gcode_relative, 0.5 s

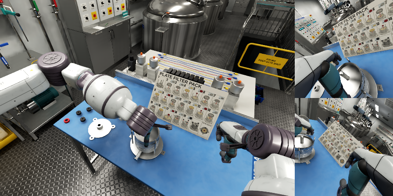R 637 -591 251, 0 -2 -100, 94 35 -1, 26, tips 24 26 134, 25 90 136, 9 54 93. L 629 -271 148, 0 1 -100, -87 -49 0, 119, tips 21 21 149, 30 -147 142, 6 -140 149. Base. Camera 243 -471 773, 65 34 -68, 48 -88 2

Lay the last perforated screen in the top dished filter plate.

T1 G91 G1 X0.0 Y0.0 Z0.0 A0.0 B0.0 C0.0 S26.5
T2 G91 G1 X29.4 Y64.1 Z54.2 A-0.1 B-0.2 C7.4 S108.5
T2 M100 (thumb) 0.2 -11.6 2.0
T2 M100 (index) -0.1 17.4 9.1
T2 M100 (middle) 0.1 17.0 2.7
